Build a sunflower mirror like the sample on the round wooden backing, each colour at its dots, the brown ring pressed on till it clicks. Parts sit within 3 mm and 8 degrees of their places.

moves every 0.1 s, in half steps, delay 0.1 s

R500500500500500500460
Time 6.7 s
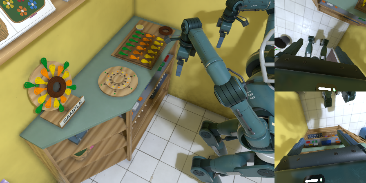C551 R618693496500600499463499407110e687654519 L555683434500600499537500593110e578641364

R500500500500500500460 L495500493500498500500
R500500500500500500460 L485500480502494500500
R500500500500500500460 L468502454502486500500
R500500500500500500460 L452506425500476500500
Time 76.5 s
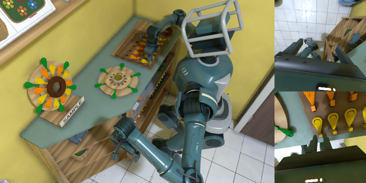C551 R526749514499600500542500591020e572707572 L492729349500600500420500560110e549705311

hold
R500502500
R496510501
R494520503e500500498
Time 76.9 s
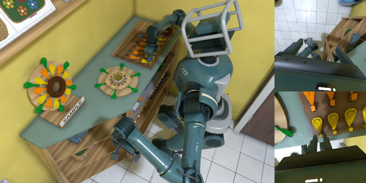C551 R526750514500600500542500591020e572708572 L492729349500600500420500560110e549705311

R494520503
R498516502
R500510500
R500506500
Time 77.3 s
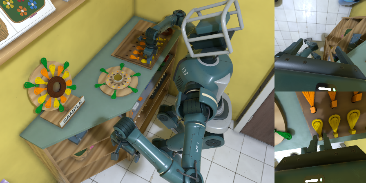C551 R525753514500600500542500591020e572708572 L492729349500600500420500560110e549705311

hold
hold
R500500500500500500480
hold
hold
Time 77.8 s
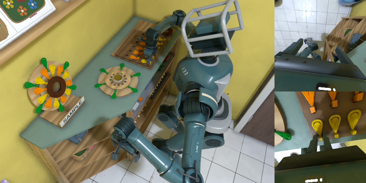C551 R525754514500600500542500591019e572708572 L492729349500600500420500560110e549705311

hold
hold
hold
R500480500
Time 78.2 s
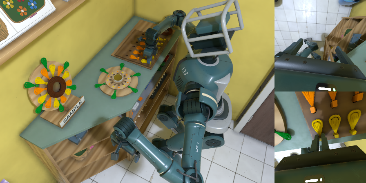C551 R525754514500600500542500591010e572708572 L492729349500600500420500560110e549705311

R498462498
R489458489500492500500
R477466479500480500500
R454474457500460500500
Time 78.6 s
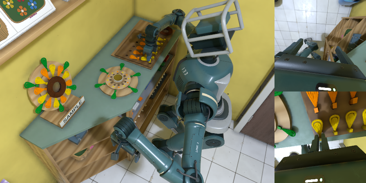C551 R523746512500600500536500593010e567706571 L492729349500600500420500560110e549705311

R436482440500444500500
R426492429500436500500e403488448
R424498429500434502500e412478445
R424500429501434504500e420484440
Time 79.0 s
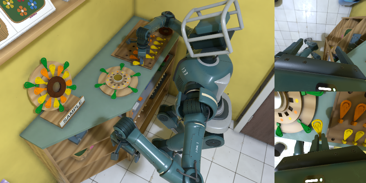C551 R510743500501600500499500600010e552706564 L492729349500600500420500560110e549705311

R422500429500434502500e423490433
R422500429498434502500
R425500431498434502500
R425500431500434502500
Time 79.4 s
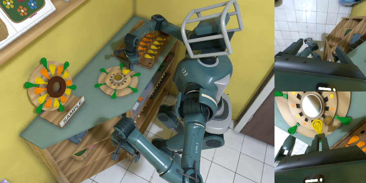C551 R492743484501600500447501585010e532703546 L492729349500600500420500560110e549705311

R424502429500434502500
R424502429498434502500
R427502435498438502500
R443508451500454502500
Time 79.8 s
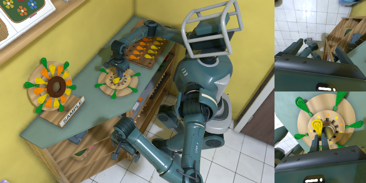C551 R478744470501600500417501555010e524702532 L492729349500600500420500560110e549705311

R464514468501470504500
R482512486
R494506497498496500500
hold
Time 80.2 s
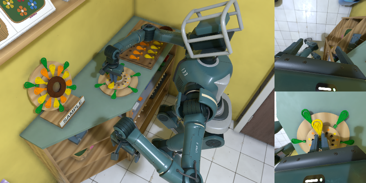C551 R472746464500600500408500538010e520701522 L492729349500600500420500560110e549705311

R500500500500500500500
hold
R500508502
R498516502
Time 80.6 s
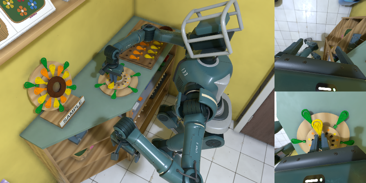C551 R472746464500600500408500538010e520701522 L492729349500600500420500560110e549705311

R498520500
R500518500
R502514500
R500510500
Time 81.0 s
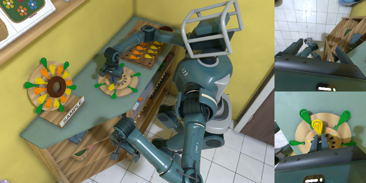C551 R471750465500600500408500538010e520703522 L492729349500600500420500560110e549705311

R500510500
R500510500
R500512500
R500512500
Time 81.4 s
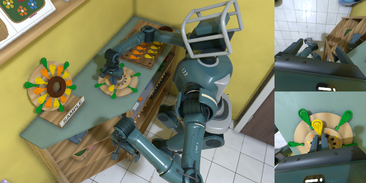C551 R471752465500600500408500538010e520705522 L492729349500600500420500560110e549705311

hold
hold
R500502500500500500510
R500502500500500500505
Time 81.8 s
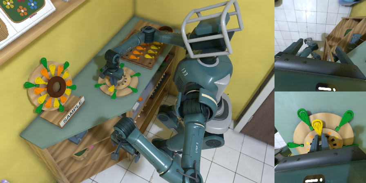C551 R471753465500600500408500538010e520705522 L492729349500600500420500560110e549705311

hold
hold
R500498500
R500488500
R500476500500500500505
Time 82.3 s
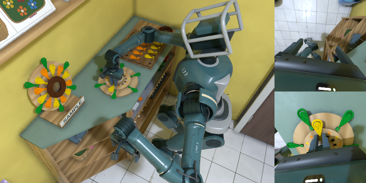C551 R471753465500600500408500538015e520705522 L492729349500600500420500560110e549705311

R500472500
R500476502
R508486513500508500500
R518494528500520500500
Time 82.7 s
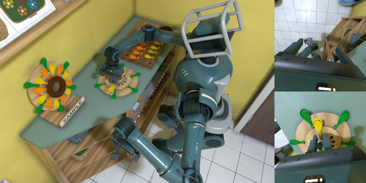C551 R472748465500600500408500539020e520703522 L492729349500600500420500560110e549705311

R531500554500540500500
R546500579500558498500
R555500596500574498500
R559500601500584500500
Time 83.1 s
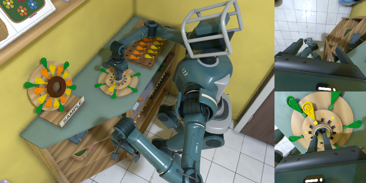C551 R479747478500600500426500567020e525703534 L492729349500600500420500560110e549705311

R560500603500586500500
R562500605500588498500
R560500603500588498500
R560500603500588498500
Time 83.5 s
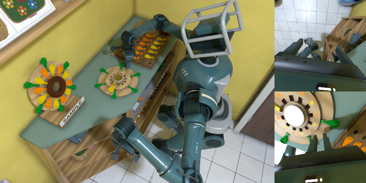C551 R492747500499600500480500598020e539705554 L492729349500600500420500560110e549705311

R557500600500580498500
R552502592500568498500
R539506566500548498500
R525510541500530498500
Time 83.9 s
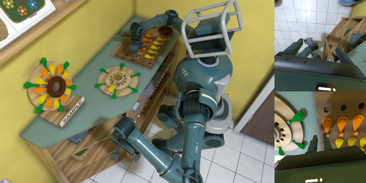C551 R504748520500600500534500594020e558705567 L492729349500600500420500560110e549705311

R510508519500514500500
hold
R500500500
hold
R500502500
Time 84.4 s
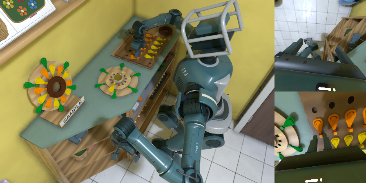C551 R506749523500600500542500591020e564706570 L492729349500600500420500560110e549705311

R500510502
R500520502
R500520502
R500518500
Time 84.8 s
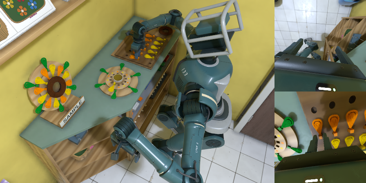C551 R506752523500600500542500591020e565706570 L492729349500600500420500560110e549705311

hold
R500506500
hold
R500500500500500500480
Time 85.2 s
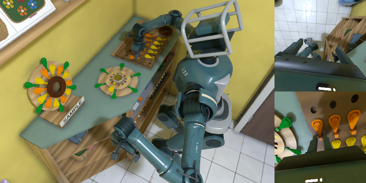C551 R506754523500600500542500591020e565707570 L492729349500600500420500560110e549705311

hold
hold
R500500500
hold
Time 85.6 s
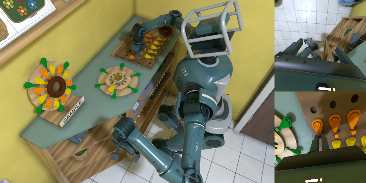C551 R506753523500600500542500591010e565707570 L492729349500600500420500560110e549705311

hold
R500482500
R500462498
R492456487500492500500
R480466472500482500500
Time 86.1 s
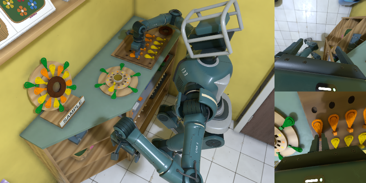C551 R505747522500600500540500591010e563705570 L492729349500600500420500560110e549705311

R461476449500468498500
R446484426502456500500e418486454
R436492411502450500500e408490439
R432496406500448502500e410496431
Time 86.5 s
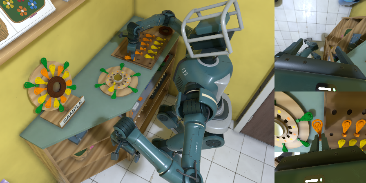C551 R497744511500600501517499599010e552704564 L492729349500600500420500560110e549705311

R429500404498448502500e418498426
R429500404498448502500
R429500404500448502500
R432502406500450502500
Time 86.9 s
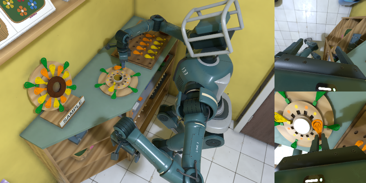C551 R480743488500600500474500597010e530702543 L492729349500600500420500560110e549705311

R434502408500448502500
R437502415500450502500
R454508437500462502500
R471514461498476502500
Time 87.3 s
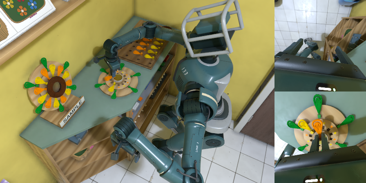C551 R469744472501600501446500584010e522701527 L492729349500600500420500560110e549705311

R486510484498488500500
R496504497
hold
hold
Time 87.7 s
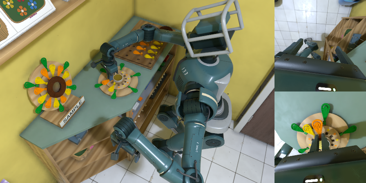C551 R466746469500600500439500579010e519701521 L492729349500600500420500560110e549705311

R500510500
R500518500
R500520500
R500516500
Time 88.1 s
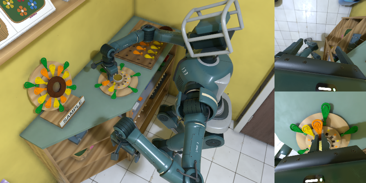C551 R466748469500600500439500579010e519702521 L492729349500600500420500560110e549705311

R500512500
R500510500
R500510500
R500512500
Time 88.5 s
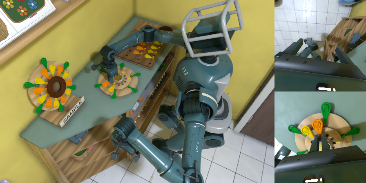C551 R466751469500600500439500579010e519703522 L492729349500600500420500560110e549705311

R500512502
R500512502
hold
R500502500
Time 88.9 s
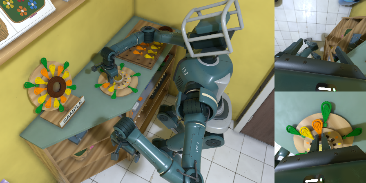C551 R466753469500600500439500579010e520704522 L492729349500600500420500560110e549705311

hold
hold
R500502500500500500510
R500502500500500500505
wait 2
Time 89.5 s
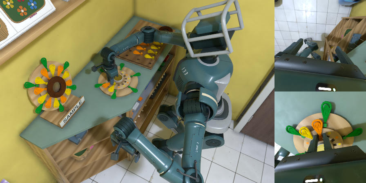C551 R466753469500600500439500579016e520705522 L492729349500600500420500560110e549705311

R500492500
R500482500
R500474500500500500505
R500474498
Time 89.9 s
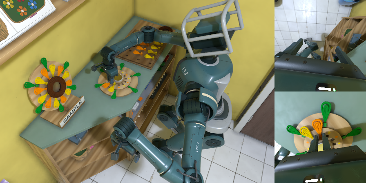C551 R466751469500600500439500579015e520704522 L492729349500600500420500560110e549705311

R504482503500496500500
R516490514500486500500
R537498534500470502500
R559500553500452502500
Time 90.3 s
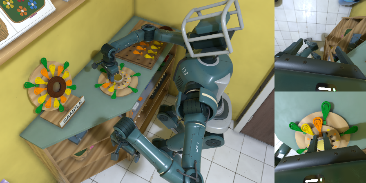C551 R467747470500600500436500577020e520702524 L492729349500600500420500560110e549705311

R578500571500434500500
R591500581502416500500
R600500586502406500500
R602500588502404498500
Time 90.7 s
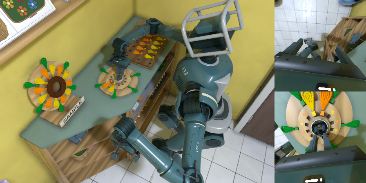C551 R485747486499600500405499532020e534703548 L492729349500600500420500560110e549705311

R600502590502404498500
R600502590502404498500
R602500590502402498500
R602500590502402498500
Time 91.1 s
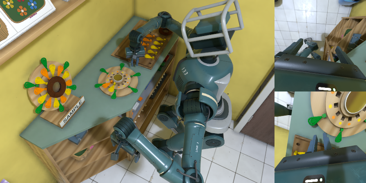C551 R504747502499600500404499472020e549704562 L492729349500600501420500560110e549705311

R596500585500410498500
R589500579500422500500
R570504562502440500500
R548508542502460498500
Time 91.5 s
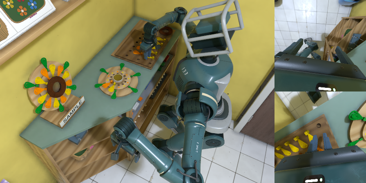C551 R524747520499600499440499420020e577703574 L492729349500600500420500560110e549705311

R525510523502478498500
hold
hold
R500500500
